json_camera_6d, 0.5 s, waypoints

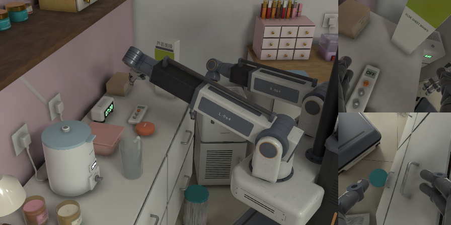R 156 27 1745, -22 97 4, -95 -21 -24, 79, tips 0 -49 146, 12 47 147, -12 47 147. L -92 -150 1632, 16 21 97, 97 -23 -11, 126, tips 0 75 145, 12 -74 147, -12 -74 147. Camera 1182, 1 -85 -52
{"right": {"position": [0.156, 0.027, 1.745], "rotation": [0.223, 0.094, -0.970, -0.949, -0.208, -0.238], "gripper": 0.079, "thumb": [0.000, -0.049, 0.146], "index": [0.012, 0.047, 0.147], "middle": [-0.012, 0.047, 0.147]}, "left": {"position": [-0.092, -0.150, 1.632], "rotation": [-0.197, -0.951, 0.237, 0.967, -0.228, -0.110], "gripper": 0.126, "thumb": [0.000, 0.075, 0.145], "index": [0.012, -0.074, 0.147], "middle": [-0.012, -0.074, 0.147]}}

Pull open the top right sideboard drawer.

{"right": {"position": [0.138, 0.101, 1.727], "rotation": [-0.052, -0.153, -0.987, -0.949, -0.299, 0.096], "gripper": 0.080, "thumb": [0.000, -0.049, 0.146], "index": [0.012, 0.048, 0.147], "middle": [-0.012, 0.048, 0.147]}, "left": {"position": [-0.074, -0.175, 1.701], "rotation": [-0.002, -0.996, -0.091, 0.936, 0.030, -0.352], "gripper": 0.126, "thumb": [0.000, 0.075, 0.145], "index": [0.012, -0.074, 0.147], "middle": [-0.012, -0.074, 0.147]}}
